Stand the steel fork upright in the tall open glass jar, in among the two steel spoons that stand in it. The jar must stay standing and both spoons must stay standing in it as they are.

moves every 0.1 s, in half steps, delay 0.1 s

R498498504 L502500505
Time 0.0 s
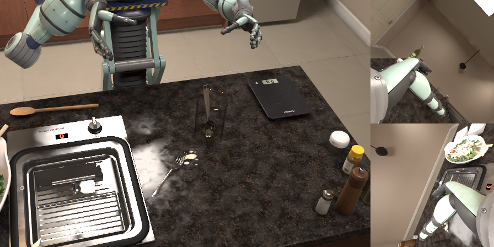C542 R461689545584519450447544427096t515488623i521606624m504606625r487607622e377725581 L555724612440507421422517561096t515512623i521394624m504394625r487393622e544758741

R500498504m500498500
Ri498500500m500481499r500489501
Ri496500500m500456485r500458494
Ri495500500m502445462r502437467
Rm502458456r503449447
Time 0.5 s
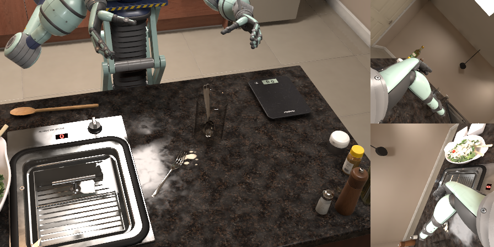C542 R461689545584519450447544428086t515488623i518605624m504573618r487578620e377725581 L555724611440507421422517561096t515512623i521394624m504394625r487393622e544758741

Ri498500500m502482468r502477457
Rr501496479
Rm500499494r500499493
Ri499500500m500500496r500500495
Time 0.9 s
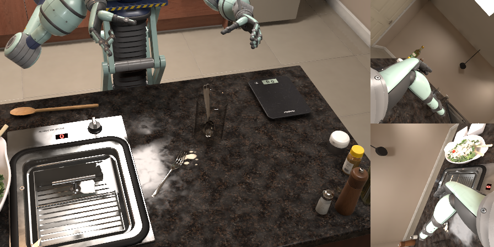C542 R461689545584519450447544427072t515488623i516605624m506544578r490540571e377725581 L555724611440507421422517561096t515512623i521394624m504394625r487393622e544758741

R503502499498496504500t500503501i500496501
R507508495494492511500t500507501i500493501
R511514488492486519500t500510501i500490501r500500499
R514518482490482524500t500511500i500490500
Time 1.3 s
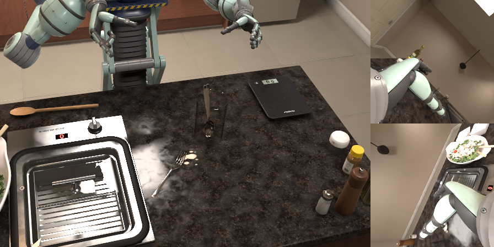C542 R463690544585522453448539424064t515493624i515599625m506544575r490540567e375725582 L555724612440507421422517561096t515512623i521394624m504394625r487393622e544758741

R515522481489480526500t500509499i500490496
R518524480489480528500t500509495i500490491
R518524480489478528500t500511488i500490487
R520524479488478527500t501512484i501491486
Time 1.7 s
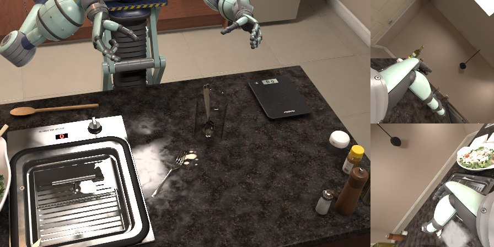C542 R466696539586536463453523415043t515506622i515585619m506544575r490540566e372724582 L555724611440507421422517561096t515512623i521394624m504394625r487393622e544758741

R518524478488478527500t501509487i501491491
R519524481488478527500t500508493i501491496
R519522481488480527500t501509497i501493499e503486495
R520522479488480527500t500505499i500495500
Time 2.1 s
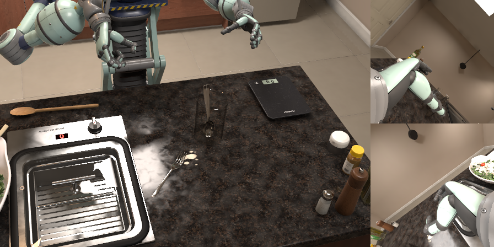C542 R471703534581553474467504406023t516520607i517572608m506544575r490540566e371722582 L555724611440507421422517560096t515512623i521394624m504394625r487393622e544758741

R520524479489478528500t500503500i500495500
R519524481489478528500i500496500
R519524481488478527500t500501500
R522524480488478527500t501503500i500499500
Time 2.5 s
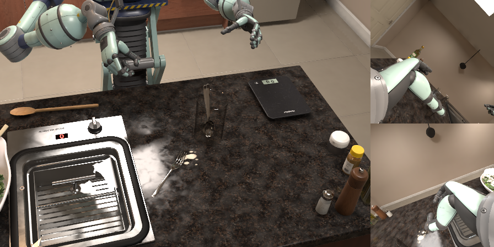C542 R474708529573566481481492402018t516523607i517567608m506544575r490540566e372718581 L555724611440507421422517560096t515512623i521394624m504394625r487393622e544758741

R522524480488480527500
R521524482489480528500t500503499i500496499m500500499r500500499
R521524482489478528500t500501500i500499500m501500500r501500500
R522524480488478527500t500501500i500499500m501500500r501500500
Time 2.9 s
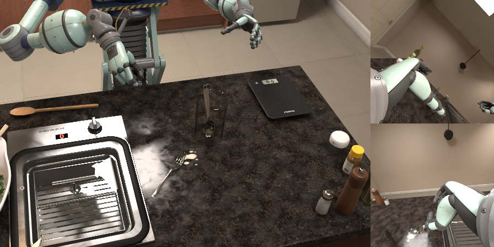C542 R479715524559580486502481402013t517526606i517565607m506544574r490540566e376715579 L555724611440507421422517560096t515512623i521394624m504394625r487393622e544758741

R521524482488478527500t500501500i500501500m500500501r500500501
R521526482488480527500t500501500i500501500
R521524482488480527500
R521526482488478527500
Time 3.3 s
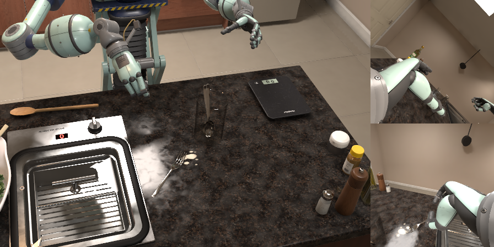C542 R483721520545588487520476405013t517527606i517566608m506544575r490540566e381713577 L555724611440507421422517560096t515512623i521394624m504394625r487393622e544758741

R523524483488478527500
R523526483488480527500e547480489
R523524483488478527500e549480490
R521526482489478528500
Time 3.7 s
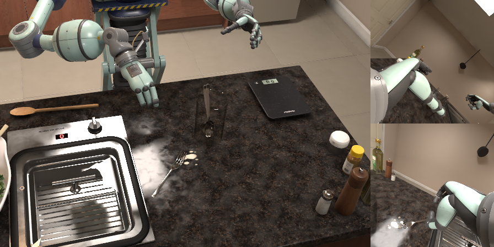C542 R487727515528595484540474412013t517527606i517566608m506544575r490540566e388708575 L555724611440507421422517560096t515512623i521394624m504394625r487393622e544758741

R520526484488478527500
R522526484488478527500
R522528484488480527500
R522528484488480527500
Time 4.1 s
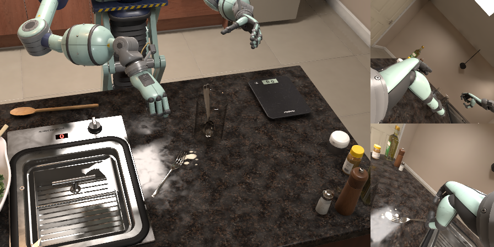C542 R492734509509597479561478424013t517527606i517566608m506544575r490540566e396706574 L555724611440507421422517560096t515512623i521394624m504394625r487393622e544758741

R522526484488478527500
R522526484488478527500
R521528486488478527500
R521528486489478528500
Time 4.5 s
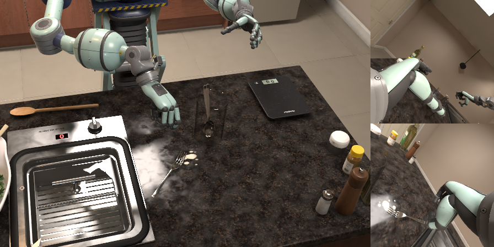C542 R495740505494596472574485435013t517527606i517566608m506544575r490540566e406704574 L555724611440507421422517560096t515512623i521394624m504394625r487393622e544758741

R518526487489480526500
R517524489490482524500
R515522492491484520500
R512516495493486517500
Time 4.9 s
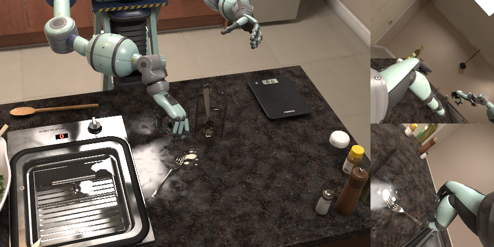C542 R499745501481591463585496447013t517527606i517566608m506544575r490540566e416704575 L555724611440507420422517560096t515512623i521394624m504394625r487393622e544758741

R505510498494492511500
R501502503497496505500
hold
hold
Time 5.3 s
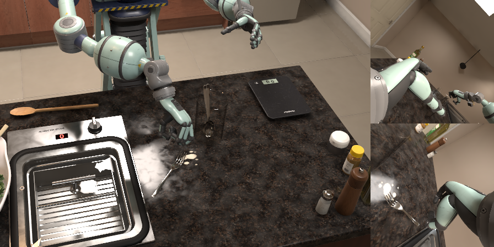C542 R501747500477588459588501452013t517527606i517566608m506544575r490540566e419704576 L555724611440507421422517560096t515512623i521394624m504394625r487393622e544758741

hold
hold
hold
R497498510
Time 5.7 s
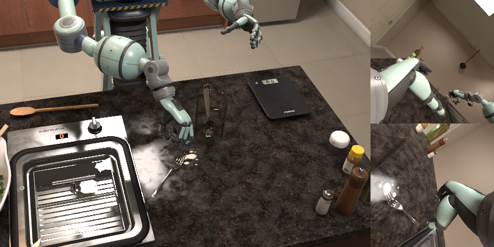C542 R501747500477588459588501452013t517527606i517566608m506544575r490540566e419704576 L555724611440507421422517561096t515512623i521394624m504394625r487393622e544758741

hold
R496496507
hold
hold
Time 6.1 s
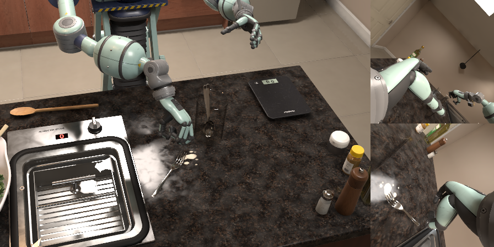C542 R500747500477588459588501452013t517527606i517566608m506544575r490540566e419704576 L555724611440507421422517561096t515512623i521394624m504394625r487393622e544758741

R495520504
R493544501
R493566496
R491574495
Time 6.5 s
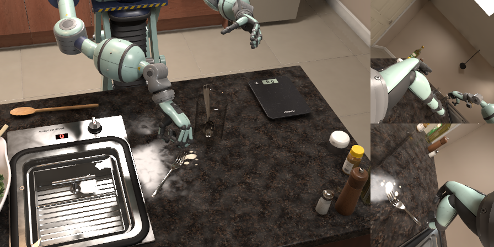C542 R500756499477588459588501452013t517527606i517566608m506544575r490540566e420708576 L555724612440507421422517561096t515512623i521394624m504394625r487393622e544758741

R490572497498500499500
R490564497
R491550500
R493536505
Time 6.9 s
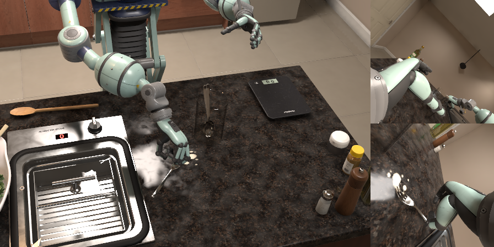C542 R499769496477588459588500452013t517527606i517566608m506544575r490540566e422716578 L555724611440507421422517561096t515512623i521394624m504394625r487393622e544758741

R496518507
hold
R495496509
hold
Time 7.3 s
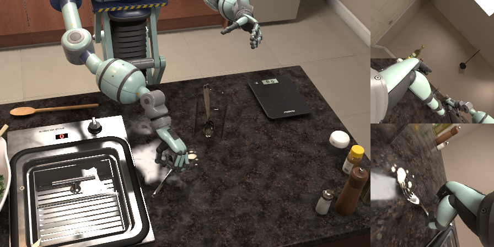C542 R499773496477588459588500452013t517527606i517566608m506544575r490540566e423717579 L555724611440507421422517561096t515512623i521394624m504394625r487393622e544758741

hold
hold
hold
hold
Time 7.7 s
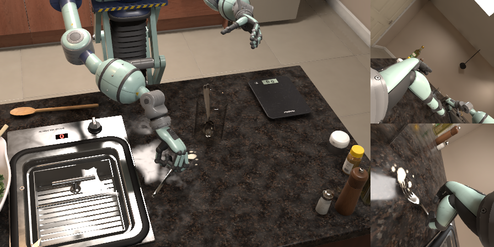C542 R498773496477588459588500452013t517527606i517566608m506544575r490540566e422717579 L555724611440507421422517561096t515512623i521394624m504394625r487393622e544758741

hold
R495510513
R496524516501500498500e532510512
R496532516
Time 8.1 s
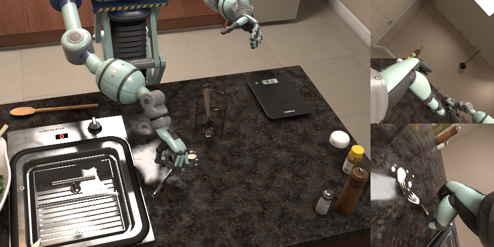C542 R498775497477588459588500452013t517527606i517566608m506544575r490540566e422718579 L555724612440507421422517561096t515512623i521394624m504394625r487393622e544758741

R497526514500500500500
R497524514
R496514512
hold
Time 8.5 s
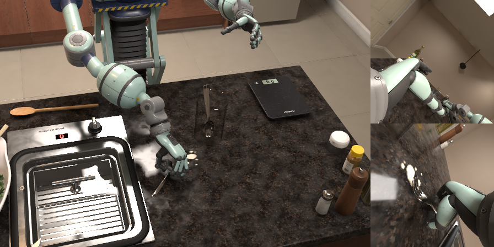C542 R498781497478588459588500452013t517527606i517566607m506544575r490540566e424720580 L555724611440507421422517561096t515512623i521394624m504394625r487393622e544758741

hold
Rt500502500i500499500
R496500512t500505500i500496500
hold
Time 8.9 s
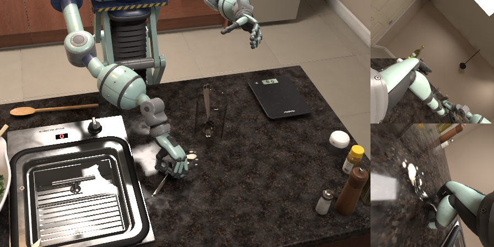C542 R499781497478588459588500452011t517529606i517566607m506544575r490540566e424720580 L555724612440507421422517561096t515512623i521394624m504394625r487393622e544758741

Ri500496501
Ri501496501
Rt500501500i500495500
R492500511t501502500i501495500
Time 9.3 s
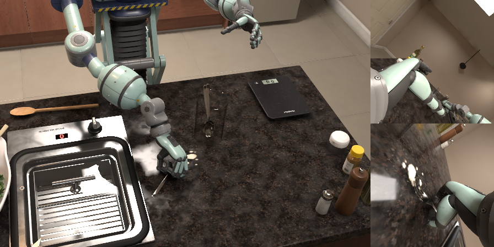C542 R499781497478588459588499452006t517532606i518563608m506544575r490540566e424720580 L555724612440507421422517560096t515512623i521394624m504394625r487393622e544758741

Rt500503500i500495500
Rt500503500i500496501
Ri500496501
Rt500502500i500495500
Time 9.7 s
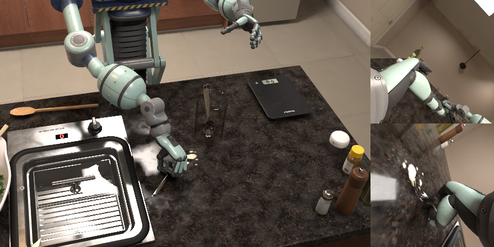C542 R499781497478588459588500452000t517535606i518558608m506544575r490540566e424720580 L555724612440507421422517560096t515512623i521394624m504394625r487393622e544758741

Rt500502500
Rt500503500i500497500
Rt500501499i500498499m500500499r500500499
Rt501503497i501495497m500500497r500500497
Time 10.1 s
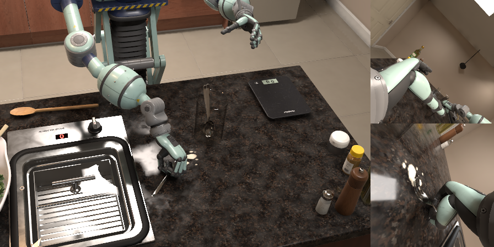C542 R499781497478588459588500452000t517537607i519556608m506544575r490540566e424720580 L555724612440507421422517561096t515512623i521394624m504394625r487393622e544758741

Rt501506496i501493496
Rm500500497r500500497
Rt501506497i501494498m500500497r500500497
Rm500500497r500500497
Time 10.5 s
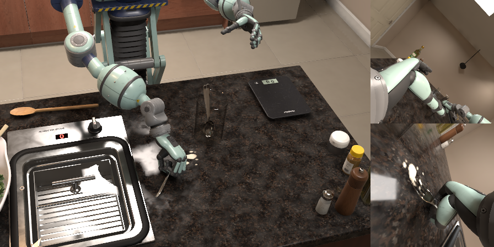C542 R499782497478588459588500452000t518540604i520551605m506543571r490540563e424720580 L555724611440507421422517561096t515512623i521394624m504394625r487393622e544758741

Rt501504498i501495499m500500497r500500497
Rm500500497r500500497
R493496512t501505498i501495498m500500497
R493492521m500500497r500501497
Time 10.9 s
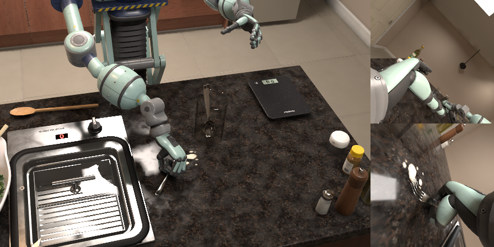C542 R499781497478588459588500452000t518540605i520551606m506544567r490540559e424720580 L555724612440507421422517561096t515512623i521394624m504394625r487393622e544758741

R494486533t500506498i500494498m500500497
R493484548500496500500t500505498i500495498
R493488564500494500500t500503499i500497499m500501498r500501499
R491494577500492500500m500501499r500502500e464506495
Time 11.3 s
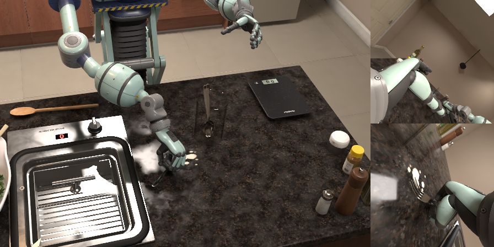C542 R498780506479588458589500454000t518540606i519550607m507544564r490541557e414721578 L555724611440507421422517561096t515512623i521394624m504394625r487393622e544758741

R492496584500492500500m500501500e466506496
R492496584500492500500t501505498i501496498e469510499
R492498584500492500500e474512502
R492498579500492500500t501506497i501495497r500500499e478510502
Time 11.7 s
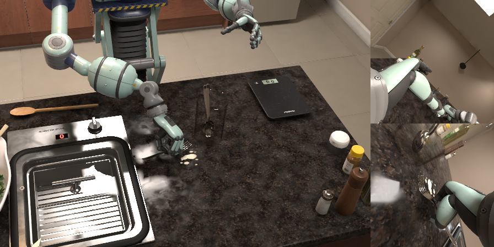C542 R497779520481588457591499459000t517540606i520550607m507545563r490543557e404722577 L555724611440507421422517561096t515512623i521394624m504394625r487393622e544758741

R492500570502492501500m500500499
R493502560502494501500t501506497
R495500547500496500500t501505497
R496504537t501503499i501497499
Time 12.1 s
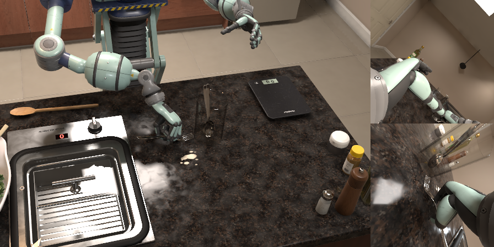C542 R496780535484588456593499464000t518540606i519550607m507545563r490543556e399724578 L555724611440507421422517561096t515512623i521394624m504394625r487393622e544758741

R498506526m500500501r500500501
R497504514m500500502
Rt500504498i500497498r500499502
hold
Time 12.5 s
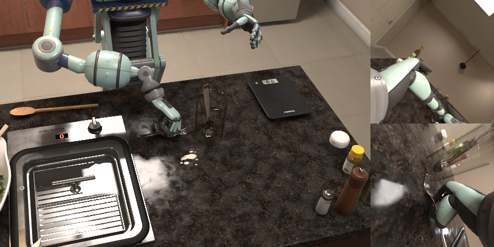C542 R495781538484588456593499464000t518540606i520550608m507545564r490543557e398725578 L555724611440507421422517561096t515512623i521394624m504394625r487393622e544758741

hold
R501498503t500502499i500499499m500499501r500500501
Rt500495500i499508500m500499505r500499504
Rt500487500i498517500m500500505r500499506
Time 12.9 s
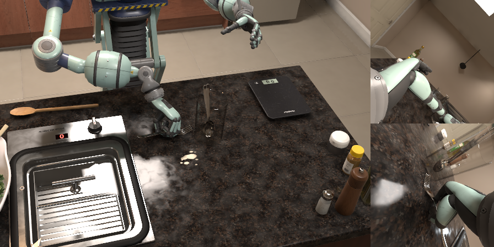C542 R495781538484588456593499464000t517540606i519551608m507544565r490542558e398725578 L555724611440507421422517561096t515512623i521394624m504394625r487393622e544758741

Rt500485501i498518500m500498505r500499506
Rm500498504r500499505
Rt500494500m500500505
hold
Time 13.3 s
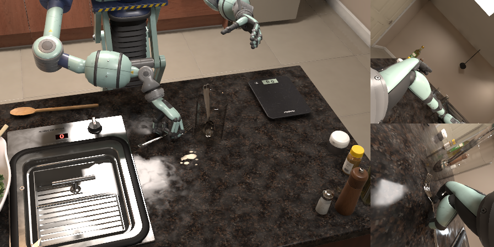C542 R495781538484588456593499464016t517525607i517569607m507542572r490540565e398725578 L555724611440507421422517561096t515512623i521394624m504394625r487393622e544758741

hold
R498486504
R496462503
R491450500505506496500
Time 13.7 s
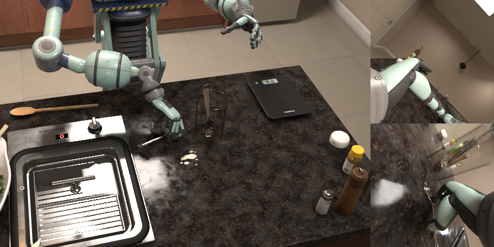C542 R495779538484588456593499464019t517523607i517570608m507544575r490540566e398724578 L555724611440507421422517561096t515512623i521394624m504394625r487393622e544758741

R483460498512518490500
R477476497514526487500e494496499
R473486495516530486500
R472490492517532484500
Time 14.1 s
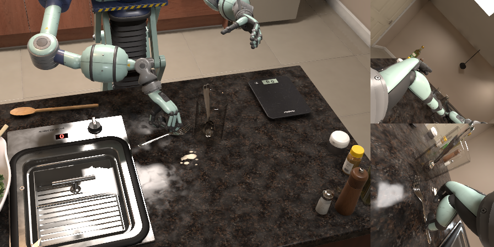C542 R492772537485593465587496451019t517523606i517570608m507544575r490540566e394722577 L555724612440507421422517561096t515512623i521394624m504394625r487393622e544758741

R473496495517530484500
R473498495516530483500
R473500495516530483500
R473498495516530483500
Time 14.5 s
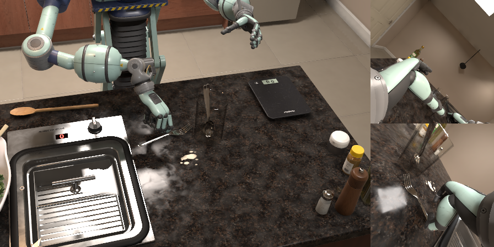C542 R486771536492598482571493430019t517523606i517570608m507544575r490540566e389725579 L555724611440507421422517561096t515512623i521394624m504394625r487393622e544758741

R472500494517530484500
R473500495517530484500
R473500495517530484500
R473498495515528485500
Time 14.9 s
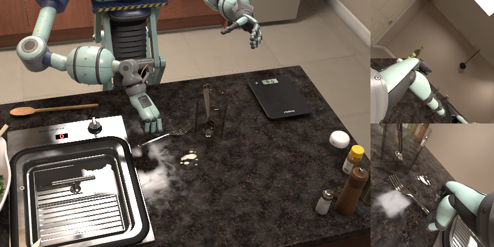C542 R481772535500600494555495417019t517523607i517570608m507544575r490540566e385728580 L555724611440507421422517561096t515512623i521394624m504394625r487393622e544758741

R475500496514526487500e494506503
R480500499510522490500
R485498499509516491500
R490498502506510494500
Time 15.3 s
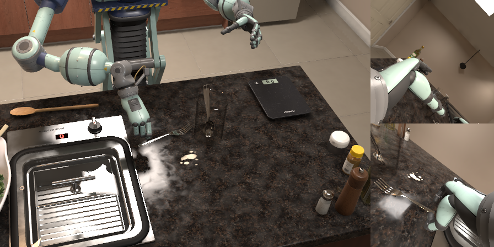C542 R477772534509600503539499408019t517523606i517570608m507544575r490540566e381729582 L555724611440507421422517561096t515512623i521394624m504394625r487393622e544758741

hold
R498498504500502500500
hold
R499498502
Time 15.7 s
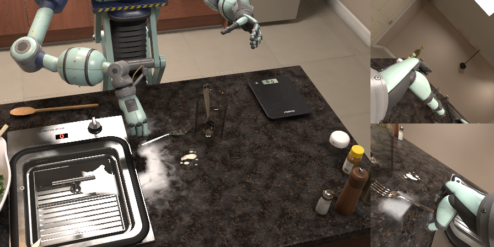C542 R476772533511599504535500406019t517523606i517570608m507544575r490540566e381730582 L555724611440507421422517561096t515512623i521394624m504394625r487393622e544758741

R501508498501496498500t500504500i500497500
R506522494502490496500t500502499i500498499m500500499
R509536491502486496500t500505499i501496499m500500497r500500498
R509542491502486496500t500501500i500498500m499500500r499500500
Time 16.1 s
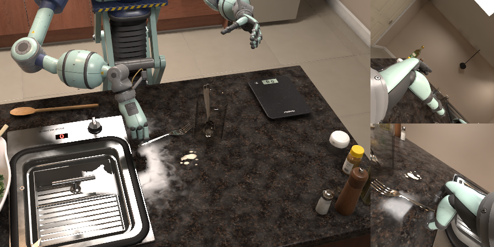C542 R477778531513599507542500409013t517527606i518567607m507544573r490540565e381731582 L555724611440507421422517561096t515512623i521394624m504394625r487393622e544758741

R506540497r500501500
R504530502499496497500t500503499i500497499m500500499r500500499
R501518503t500499500i500500501m500500501r501500500
Rt500500501r500500501
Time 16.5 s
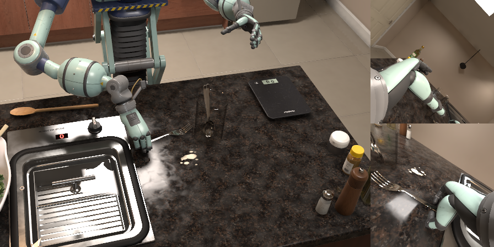C542 R478783531514599507545500411011t517528605i518565607m506544573r490540565e382734584 L555724612440507421422517560096t515512623i521394624m504394625r487393622e544758741

R498504504t500499501i500501501r500500501
hold
Rt500498501i500501500
Rt500502501i500497500
R498502504t500504501i500496501
hold
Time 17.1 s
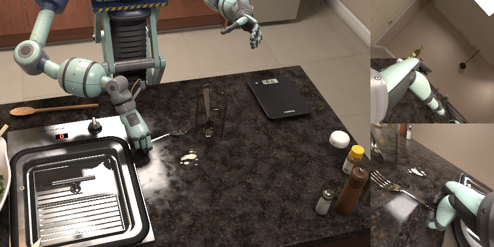C542 R478783531514599507545500411011t518528606i518565607m506543574r490540566e382734584 L555724612440507421422517560096t515512623i521394624m504394625r487393622e544758741

Rt500504500i501495500
Rt500503500i501495500
Ri501495500
Rt500502500i500495500
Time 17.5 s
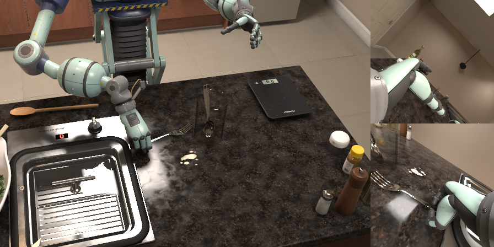C542 R478783531515599507545499411003t518533606i519559608m506543574r490540566e382734584 L555724612440507421422517560096t515512623i521394624m504394625r487393622e544758741

Rt500503500i500495500
Rt500503500i500495500
Rt500499500i500499500
Rt500501499i500498498m500500499r500500499
R497504505t500504498i501496497m500500497r500500497
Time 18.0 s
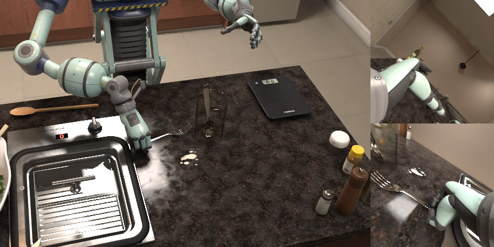C542 R478783530515599507545499411001t518534606i519556608m506543574r490540566e382734584 L555724612440507421422517561096t515512623i521394624m504394625r487393622e544758741

hold
Ri501495498m500500497r500500497
R499490502500498504500m500500497r500500497
R502468496498494508500m500500497
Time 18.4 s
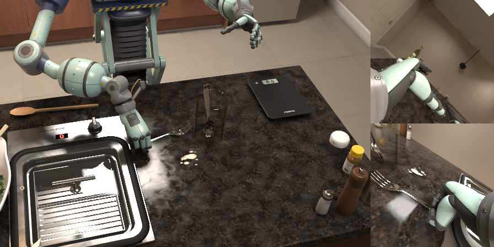C542 R478783531513599507545500411000t518534606i519556608m506544570r490540562e382734583 L555724612440507421422517561096t515512623i521394624m504394625r487393622e544758741

R506444492493490512500m500500497r500500497e531460476
R510430490488486518500
R511432492484486526500m500500497r500501497
R510442494482488529500
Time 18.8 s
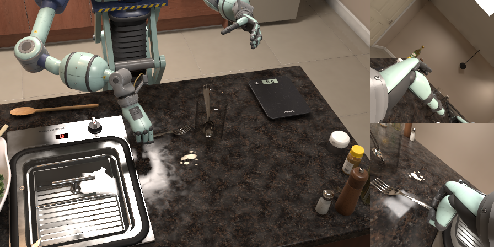C542 R480770528500600500553500415000t518534606i519555608m506544567r490541559e387724579 L555724611440507421422517560096t515512623i521394624m504394625r487393622e544758741

R509450496480490530500m500500497r500501498
R509454496480490530500
R508456498480490530500t500503498i500498499m500501498r500501499
R507454499478490529500m500501500r500501500
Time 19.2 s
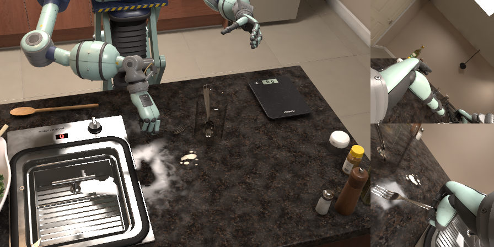C542 R481760526478596484560500420000t517534607i519555608m506544564r490542557e395716576 L555724611440507421422517560096t515512623i521394624m504394625r487393622e544758741

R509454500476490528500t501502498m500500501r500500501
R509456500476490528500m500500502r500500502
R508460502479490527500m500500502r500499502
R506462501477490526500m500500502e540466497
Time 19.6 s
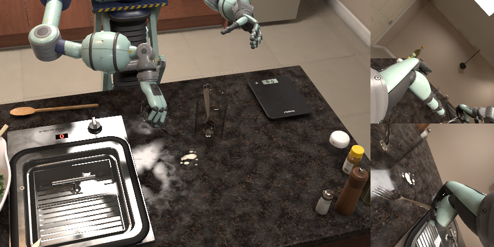C542 R482752524463587468565500424000t518534606i519555608m506544565r490542558e402709574 L555724612440507421422517560096t515512623i521394624m504394625r487393622e544758741

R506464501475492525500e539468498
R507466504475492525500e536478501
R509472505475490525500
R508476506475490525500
